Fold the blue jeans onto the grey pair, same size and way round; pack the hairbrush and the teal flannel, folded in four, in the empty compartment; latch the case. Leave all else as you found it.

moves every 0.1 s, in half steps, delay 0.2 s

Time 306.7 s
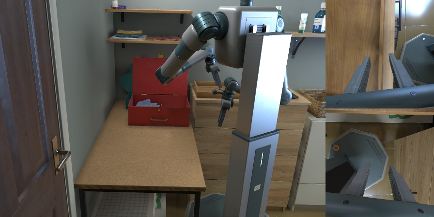C520 R592672663486599508516494599044e683624669 L593625723540590518522510403047e499596666

L383468499514466504500
L384470501515466502504
L387470504516466501500
L391470506517468496500
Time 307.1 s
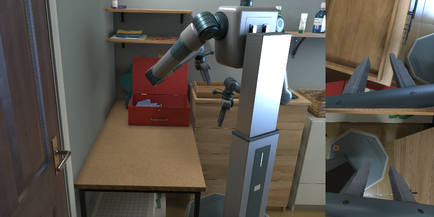C520 R591672663486599508516494599044e683624669 L573620723533588533541518410051e486594654

L393468507519470493500
L395470510521470489500
L396470513522470488500
L397470514525470487503
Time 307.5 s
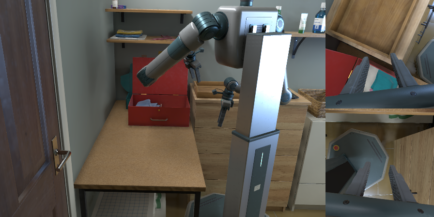C520 R591672663486599508516494599044e683624669 L554615725528584547557525422051e476592639

L398470517525470487500
L400470518525470487500
L401470519525470487500
L402470522523470486500
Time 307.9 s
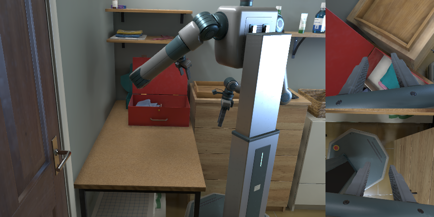C520 R591672663486599508516494599044e683624669 L536610727525574562572529437054e469590622

L402470522523470486500
L404470523525470487504
L404470523523470489500
L403468525525470487500
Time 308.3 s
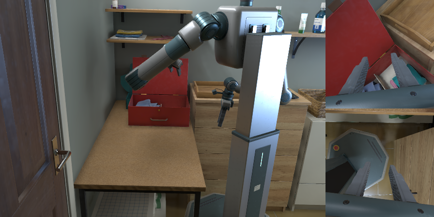C520 R591672663486599508516494599044e683624669 L519605731519563575584529454054e467588609

L403464527526472485500
L406464531525476482500
L407464537527480479500
L411462546530484478500
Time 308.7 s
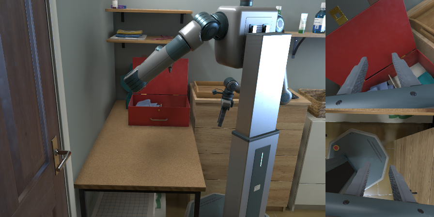C520 R591672663486599508516494599044e683624669 L502600736510551586593526473058e467589601

L412462556531486477500
L412458566531488477500
L413458573531488477500
L415458577530486478503
